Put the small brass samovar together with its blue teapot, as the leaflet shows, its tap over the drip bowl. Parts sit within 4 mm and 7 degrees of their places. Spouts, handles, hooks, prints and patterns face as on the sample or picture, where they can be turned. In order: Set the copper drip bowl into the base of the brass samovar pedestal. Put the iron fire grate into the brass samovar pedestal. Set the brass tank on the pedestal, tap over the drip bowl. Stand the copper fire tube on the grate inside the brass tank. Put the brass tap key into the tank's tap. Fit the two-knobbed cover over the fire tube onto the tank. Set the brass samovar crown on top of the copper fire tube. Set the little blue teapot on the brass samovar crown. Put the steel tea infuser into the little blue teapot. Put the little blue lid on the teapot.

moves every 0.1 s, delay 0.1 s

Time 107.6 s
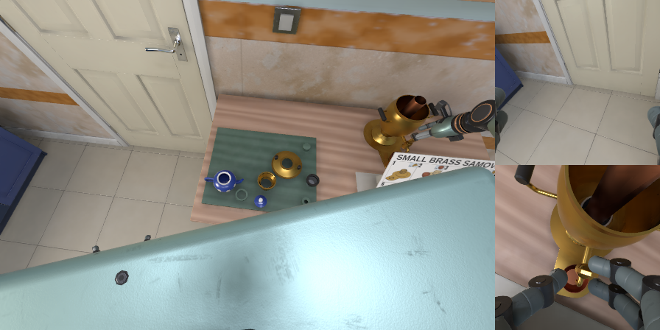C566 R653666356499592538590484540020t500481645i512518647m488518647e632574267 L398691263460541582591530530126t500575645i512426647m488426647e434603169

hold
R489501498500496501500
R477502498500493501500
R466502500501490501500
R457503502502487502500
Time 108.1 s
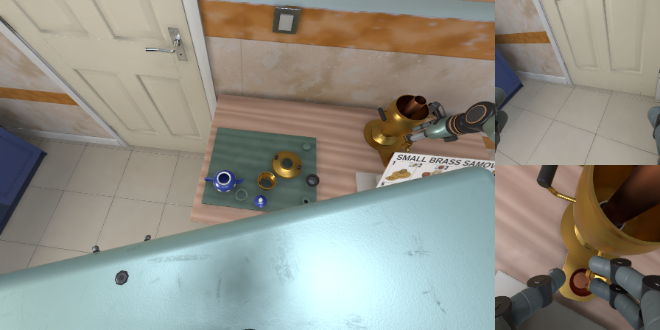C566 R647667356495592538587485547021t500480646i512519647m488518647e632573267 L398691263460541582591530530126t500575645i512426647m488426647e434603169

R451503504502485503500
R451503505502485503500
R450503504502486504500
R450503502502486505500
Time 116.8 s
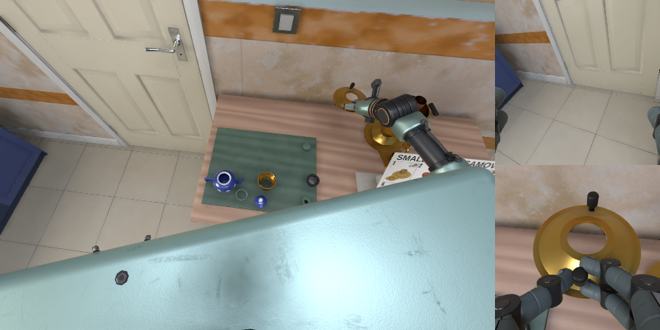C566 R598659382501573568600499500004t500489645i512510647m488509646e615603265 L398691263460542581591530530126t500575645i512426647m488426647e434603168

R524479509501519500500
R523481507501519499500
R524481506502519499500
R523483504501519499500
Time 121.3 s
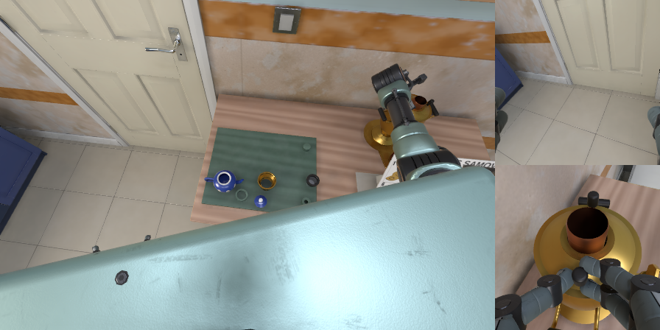C566 R642660383569569522532499405004t500489645i512510647m488509646e595608292 L398691262460542581591530530126t500575645i512426647m488426647e434603168

R500499499t500509496i500490495m500494498
Rt500499500i500499500m500499500
Rt500499500i500501500m500502500
Rt500498500i500503500m500503500
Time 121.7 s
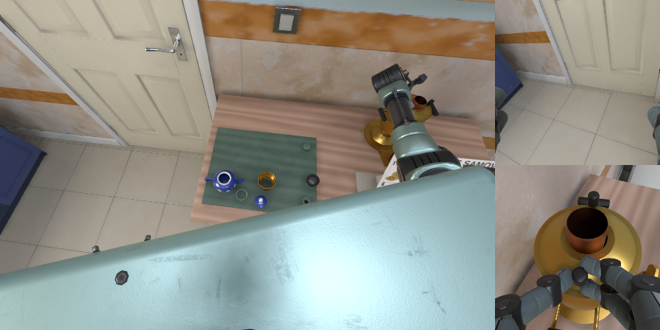C566 R642660383569569522532499405005t500488645i512511647m488510646e595607292 L398691263460542581591530530126t500575645i512426647m488426647e434603169

Rt500497499i500504499m500504500
Rt500492500i500509499m500509501
Rt500492500i500510499m500511501
Ri500506500m500511501
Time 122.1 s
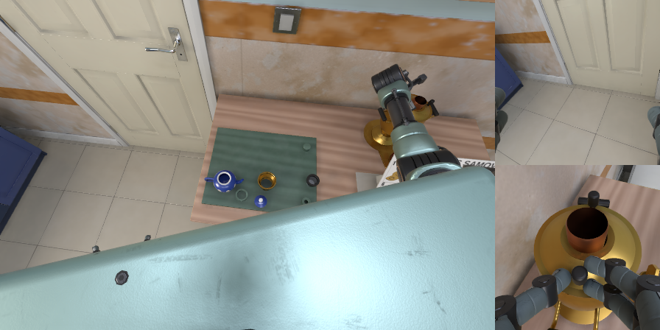C566 R642660383569569522532499405011t500485645i512514647m488512646e595608292 L398691263460542581591530530126t500575645i512426647m488426647e434603168

Ri500502500m500509500
Rm500506500
R500494499m500503500
R500485499m500497500
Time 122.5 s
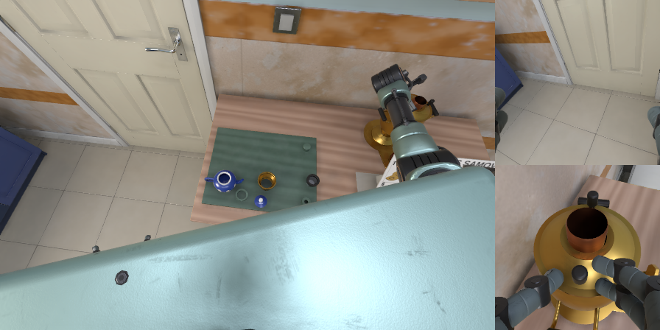C566 R642660383569569522532499405028t500478645i512521646m488525646e595608292 L399691263460542581591530530126t500575645i512426647m488426647e434603169

R499479499500499500500t500490500i500510500m500506500
R498478498499495501500t500481500i500518500m500514500
R494483497499490501500t500475500i500525500m500523500
R488490495499486502500t500478500i500522500m500521500
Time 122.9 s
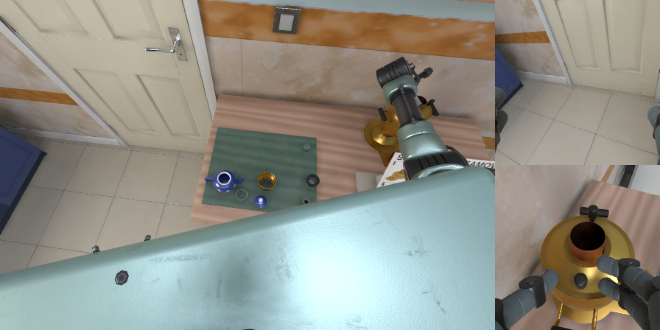C566 R642653383568569524535498406043t500470645i512529647m488530647e599606289 L399691263460542581591530530126t500575645i512426647m488426647e434603168

R485497495499486502500
R485500495499489501500t500494500
R488500497500493501500
hold
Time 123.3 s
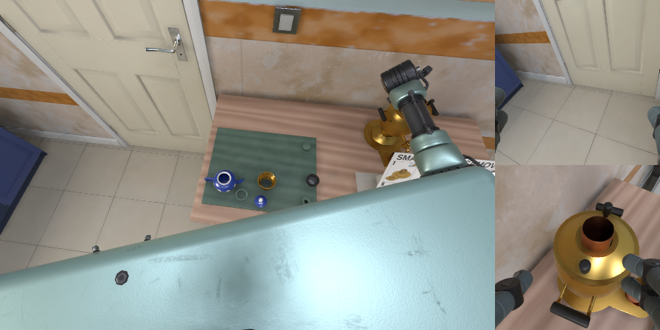C566 R636651382561571535552498415084t500449645i512550647m488550647e605606282 L398691263460541582591530530126t500575645i512426647m488426647e434603169

R499499499
hold
hold
hold
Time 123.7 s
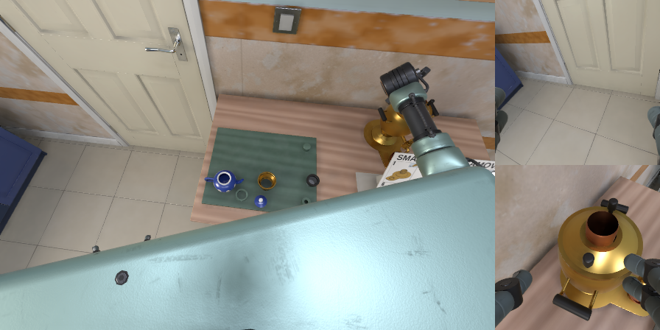C566 R635651381560571537554498416085t500449645i512550647m488550647e606606280 L398691263460542581591530530126t500575645i512426647m488426647e434603168

hold
R500500500
hold
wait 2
R492502497499496500500
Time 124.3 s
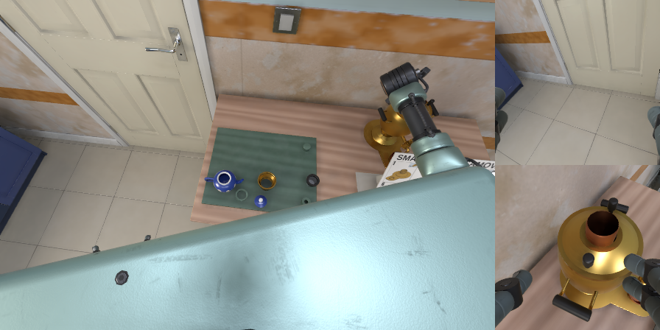C566 R635651381560571537554498416085t500449645i512550647m488550647e605606281 L398691263460542581591530530126t500575645i512426647m488426647e434603168

R483505495499491501500
R474509492499487501500
R469511491499484501500
R465513490498482502500
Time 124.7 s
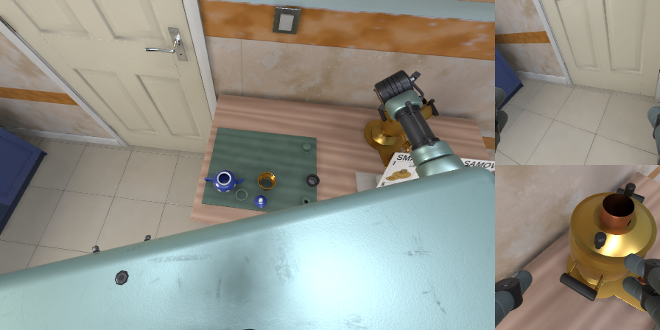C566 R626655379553573544566497425085t500449645i512550647m488550647e606607276 L398691263460542581591530530126t500575645i512426647m488426647e434603168

R465513489498482502500
R463514488498482502500
R464513488498482502500
R465512488498482501500
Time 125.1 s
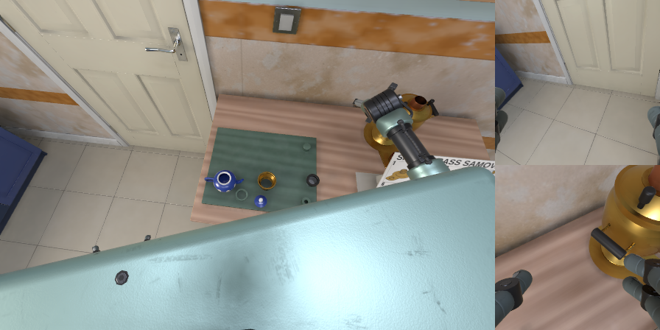C566 R610661375537575554584498446085t500449645i512550647m488550647e607610267 L398691263460542582591530530126t500575645i512426647m488426647e434603169

R465512487498482501500
R464512485498481501500
R465511485498481501500
R465511484498482501500
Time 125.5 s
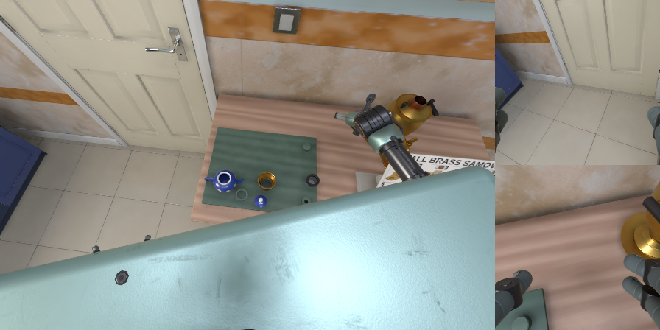C566 R594667369520577560596497471085t500449645i512550647m488550647e606612259 L399691263460542582591530530126t500575645i512426647m488426647e434603169

R465512483498482501500
R464512482498481501500
R465511482498481501500
R465510481498481500500
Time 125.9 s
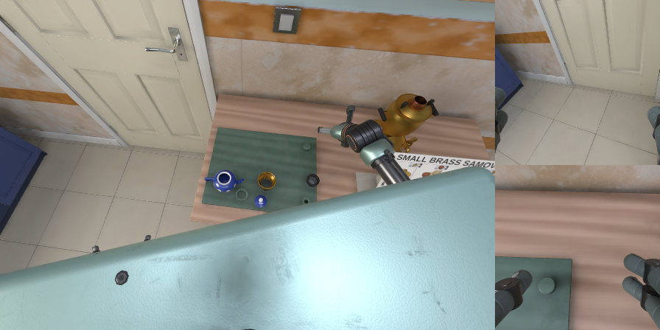C566 R578672362502579561600498499085t500449645i512550647m488550647e602614252 L399691263460542582591530530126t500575645i512426647m488426647e434603169

R465511480498482500500
R464511479498481501500
R465511479498481501500
R466511479499482500500
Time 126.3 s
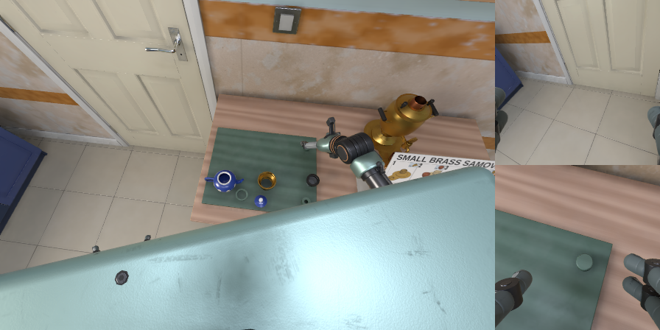C566 R562677353485581557596498527085t500449645i512550647m488550647e597617246 L399691263460542582591530530126t500575645i512426647m488426647e434603169

R467511478499482500500
R466511478499481500500
R467510478499481500500
R467511477499481500500
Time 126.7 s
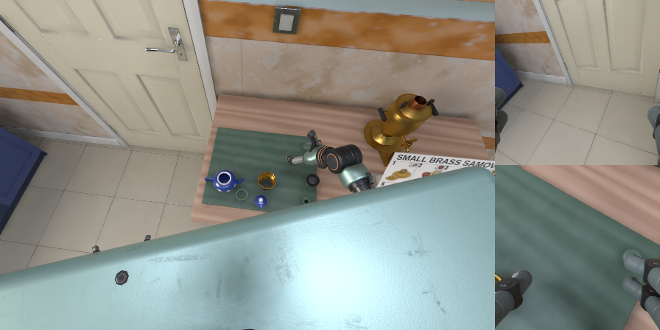C566 R547682343471582550585498552085t500449645i512550647m488550647e589621240 L399691263460541582591530530126t500575645i512426647m488426647e434603169

R468511477499481500500
R468511478499481500500
R469511478499481501500
R471509479499482501500
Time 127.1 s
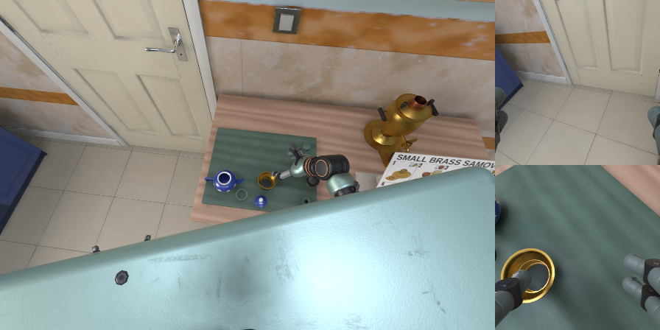C566 R534686334460582540569499572085t500449645i512550647m488550647e579623235 L399691263460542582591530530126t500575645i512426647m488426647e434603169

R473509479499483500500
R479508484500487500500
R485505488500490500500
R492502494
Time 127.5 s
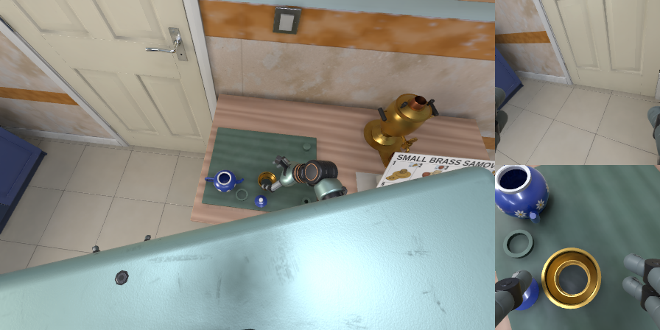C566 R522691324450582528548499587085t500449645i512550647m488550647e570625233 L399691263460542582591530530126t500575645i512426647m488426647e434603169

R498501498
hold
hold
hold
hold
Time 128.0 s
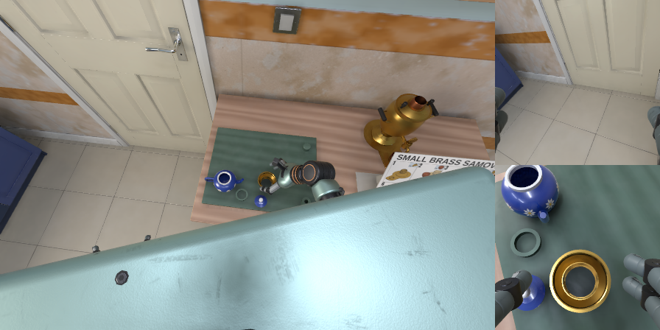C566 R521691323450582526546500589085t500449645i512550647m488550647e568625233 L399691263460541582591530530126t500575645i512426647m488426647e434603169

R500500501
R501500501
R501500501
hold
hold
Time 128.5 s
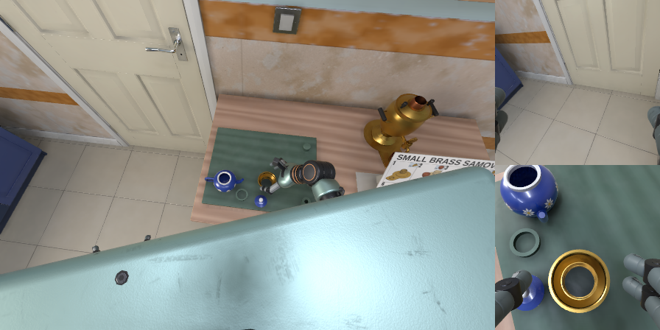C566 R521691324450582526546500589085t500449645i512550647m488550647e569625233 L399691263460541582591530530126t500575645i512426647m488426647e434603169

hold
R500509500
R500519501500500501500
R500522501
R500519501
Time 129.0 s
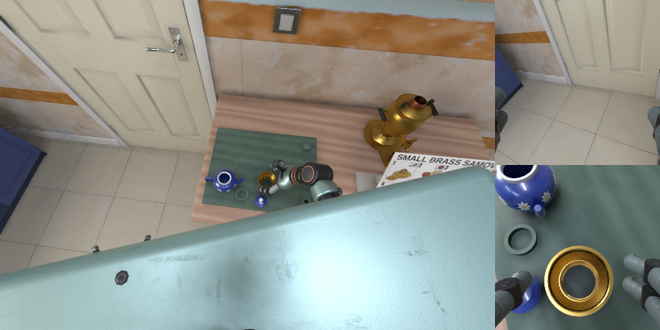C566 R521696324449582526546500589085t500449645i512550647m488550647e568625235 L399691263460541582591530530126t500575645i512426647m488426647e434603169

R500516500
R500512500
R500506500
hold
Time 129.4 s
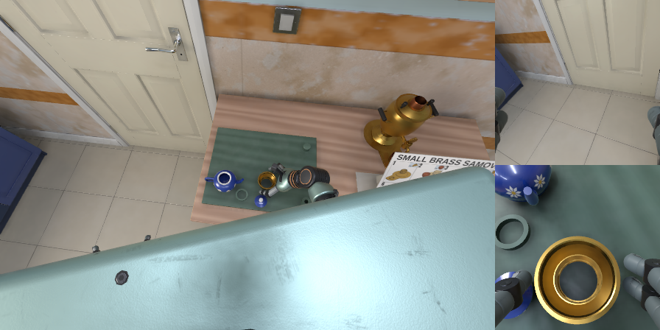C566 R521703324449582526546500589085t500449645i512550647m488550647e567626237 L399691263460542582591530530126t500575645i512426647m488426647e434603169

hold
Rt500506500i500496500m500496500
Ri500495500m500495500
Rm500495500
Ri500495500m500495500
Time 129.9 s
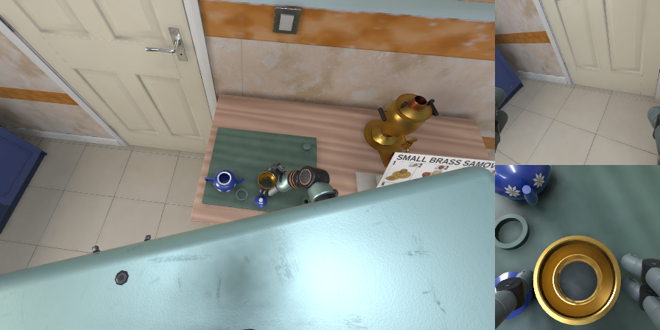C566 R521704324449582526546500589078t500453646i512548647m488548647e567626237 L399691263460542582591530530126t500575645i512426647m488426647e434603169

Ri500495500m500495500
Rt500501500i500495500m500495500
Rt500502500i500495500m500495500
Rt500504500i500495500m500495500
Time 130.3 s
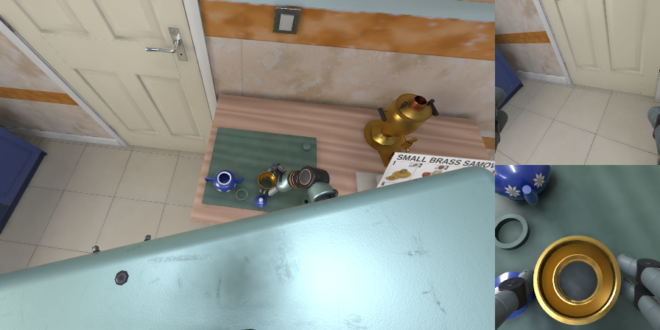C566 R521704324449582526546500589071t500454645i512543647m488542647e567626237 L399691263460541582591530530126t500575645i512426647m488426647e434603169

Rt500505500i500500499m500495500
Rt500499500i500501500m500495500
Rt500499500m500495500
Rt500503500i500497500m500499500
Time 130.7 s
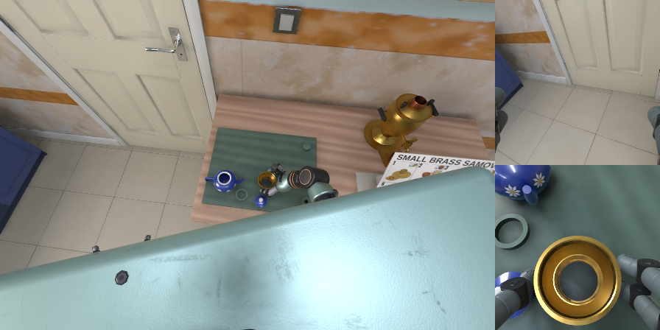C566 R521704324449582526546500589068t500455646i512543646m488537647e567626237 L399691263460542582591530530126t500575645i512426647m488426647e434603169

Rt500508500i500495500m500498500
Rt500512499i500492499m500495499
Rm500494499
Ri500491499m500493499
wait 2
R500493500500501500500
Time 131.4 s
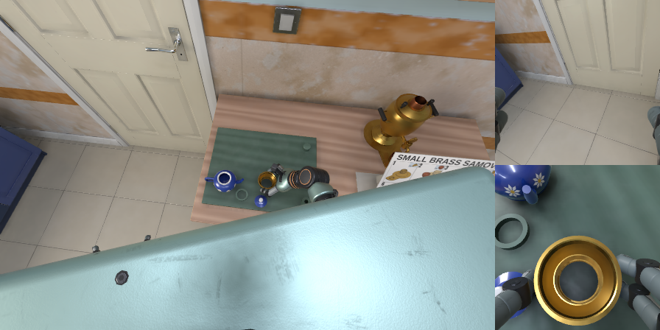C566 R521704324449582526546500589064t500458646i512541646m488536647e567626237 L399691263460542582591530530126t500575645i512426647m488426647e434603169

R501486500500503500500
R506483503500507500500
R513482508500512500500
R524481515500517500500
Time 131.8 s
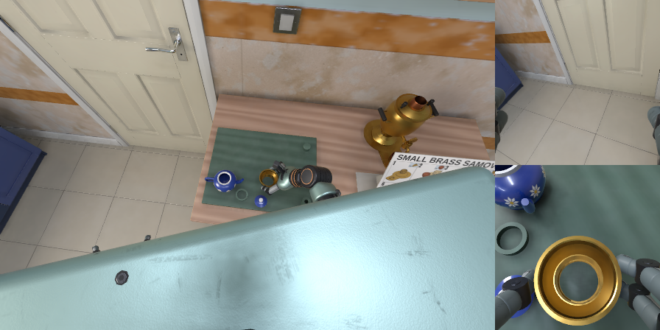C566 R522698325451582530553500585064t500458646i512541646m488536647e568625235 L399691263460542582591530530126t500575645i512426647m488426647e434603169

R533480522500518500500
R538481526500518500500
R542481529501518500500
R543480529501517500500
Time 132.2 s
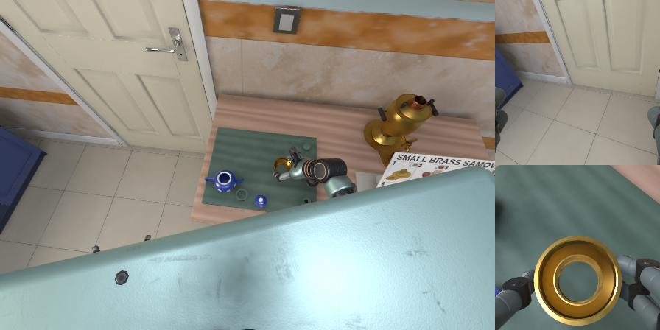C566 R537690335461582542574500568064t500458646i512541646m488536647e578623236 L399691263460541582591530530126t500575645i512426647m488426647e434603169

R542481527500517500500
R542480527500517500500
R541480526500518500500
R541479526500518500500
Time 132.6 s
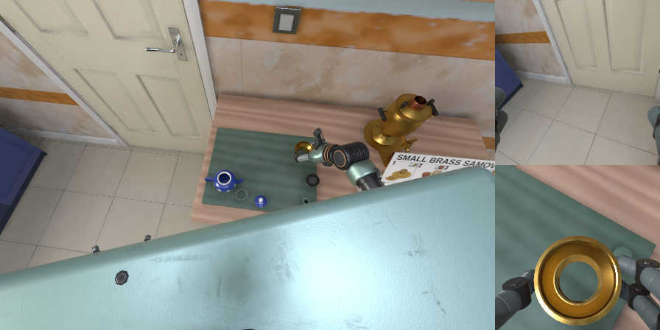C566 R554683346471582550587500549064t500458646i512541646m488536647e594619243 L399691263460541582591530530126t500575645i512426647m488426647e434603169

R542479525500518500500
R542479524500519499500
R542478524500519499500
R542478523500519500500
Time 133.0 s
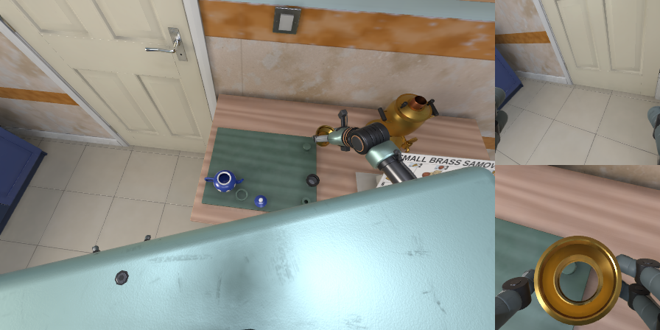C566 R575672359488582556598500520064t500458646i512541646m488536647e606612251 L398691263460541582591530530126t500575645i512426647m488426647e434603169

R543477522501519500500
R543477521500519500500
R543477520500519500500
R543476518500519499500
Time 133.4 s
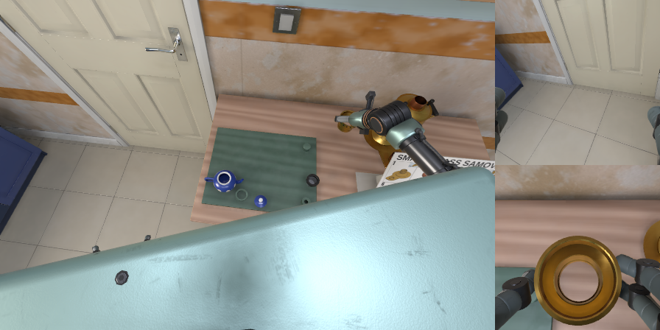C566 R595663369504582557600501491064t500458646i512541646m488536647e615603260 L398691263460541582591530530126t500575645i512426647m488426647e434603169

R543476517500519499500
R543475515500519499500
R543474513501519500500
R542474511501519500500
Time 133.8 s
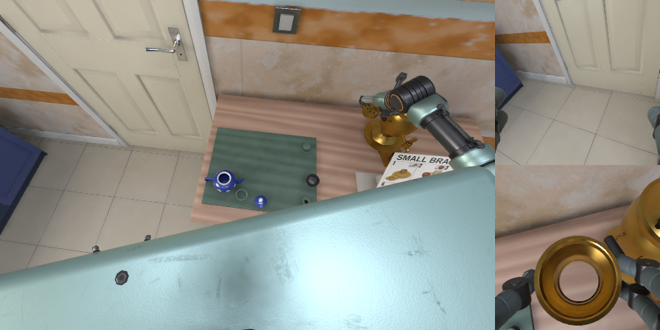C566 R614653377521582553593500463064t500458646i512541646m488536647e620595268 L398691263460542582591530530126t500575645i512426647m488426647e434603169

R542473510500519499500
R541473508500518499500
R539475506500517500500
R531479504500514500500
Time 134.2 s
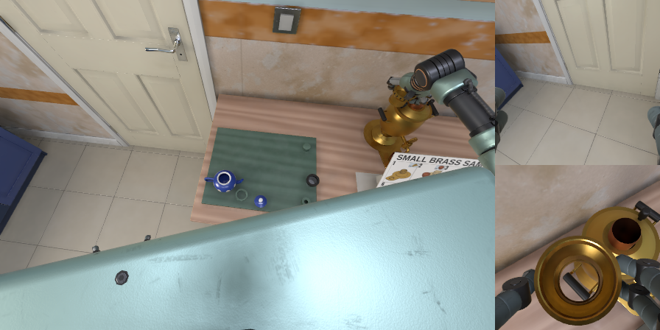C566 R634642381535582545579500439064t500458646i512541646m488536647e623589275 L398691263460542582591530530126t500575645i512426647m488426647e434603168

R521484502500510499500
R511490500500506499500
hold
hold
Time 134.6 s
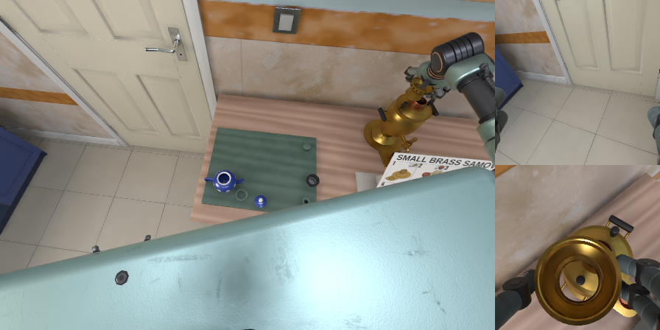C566 R642637382540582540570500429064t500458646i512541646m488536647e623586279 L398691263460542581591530530126t500575645i512426647m488426647e434603168

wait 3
R498498498
R498497498
hold
hold
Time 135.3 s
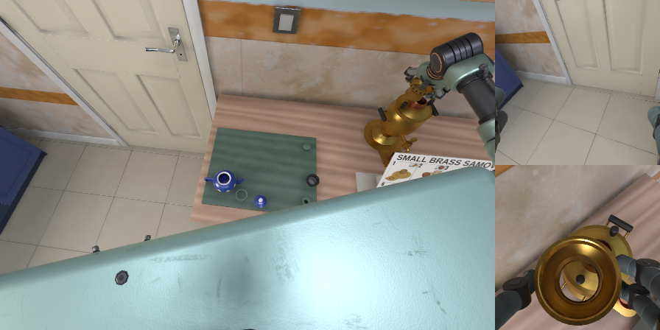C566 R642637382540582540570500429064t500458646i512541646m488536647e623586279 L398691263460542581591530530126t500575645i512426647m488426647e434603168

hold
R509500501
R520502502501500499500
R525505503
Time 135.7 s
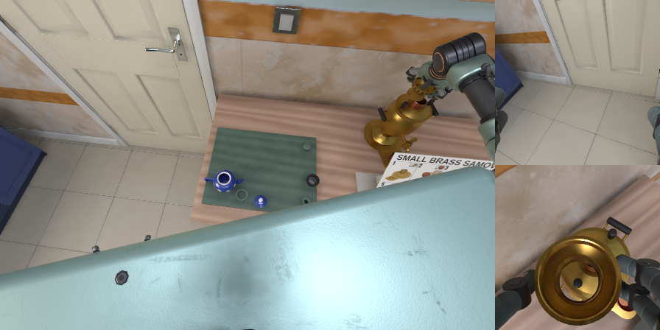C566 R644637382541582540570500429064t500458646i512541646m488536647e623586279 L398691263460542581591530530126t500575645i512426647m488426647e434603169

R525508503
R518510502501500500500
R510511500
R504511499
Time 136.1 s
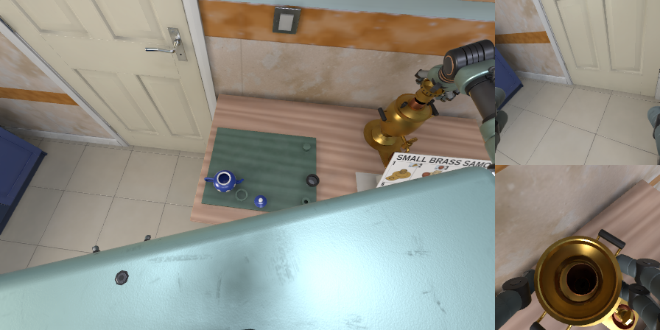C566 R654642384541581541570501429064t500458646i512541646m488536647e622587281 L398691263460542581591530530126t500575645i512426647m488426647e434603168

R500510499
R499508499
R498508499
R499508499
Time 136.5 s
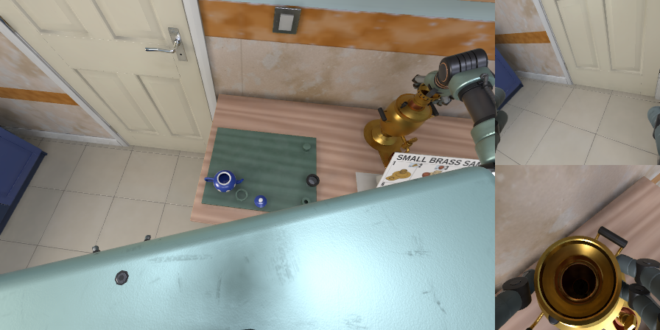C566 R655646384541581541570501429064t500458646i512541646m488536647e620590281 L398691263460542581591530530126t500575645i512426647m488426647e434603168

R499508499
R499507499
R499507499
R499503499
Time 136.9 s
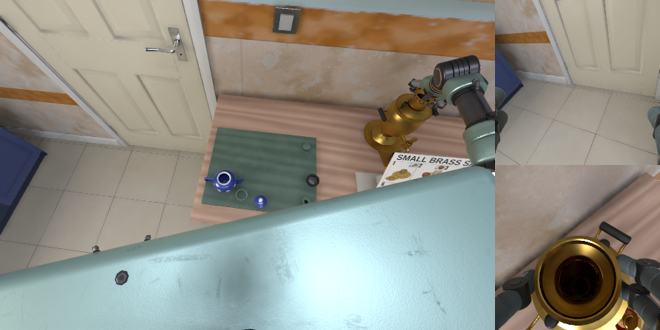C566 R655651384541581541570501429064t500458646i512541646m488536647e618592282 L398691263460542581591530530126t500575645i512426647m488426647e434603168

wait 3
Rt500505500i500496500m500497500
Rt500499500i500500501m500500501
Rt500498500i500502500m500502500
Rt500497500i500503500m500503500
Rt500497500i500504500m500504500
Rt500493500i500507500m500511500
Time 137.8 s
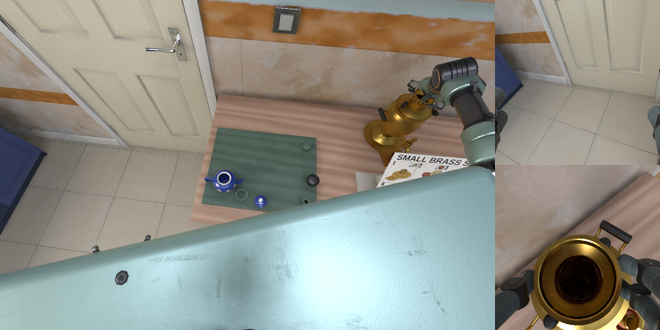C566 R655652384541581541570501429068t500455646i512544647m488538647e617593282 L398691263460542582591530530126t500575645i512426647m488426647e434603169

R499499499m500512500
hold
hold
hold
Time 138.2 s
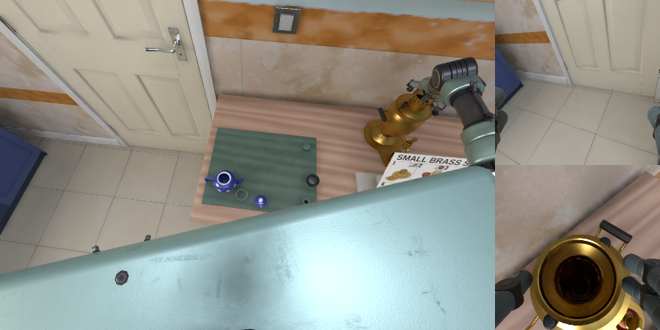C566 R655652384541581541570501429084t500449646i512550647m488550647e617593282 L398691263460542582591530530126t500575645i512426647m488426647e434603169

R499494499
R500486499
R499477499t500492500i500508500m500507500
R497470498t500488500i500511500m500511500
R490469494500498500500t500490500i500510500
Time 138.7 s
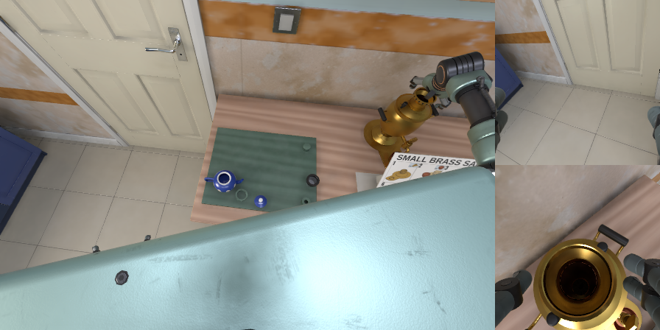C566 R655647384541581541570501429088t500447646i512552647m488552647e620590281 L398691263460542581591530530126t500575645i512426647m488426647e434603168

R477475487500495500500
R471484485500495500500
R474489487500496500500
R483493492500497500500
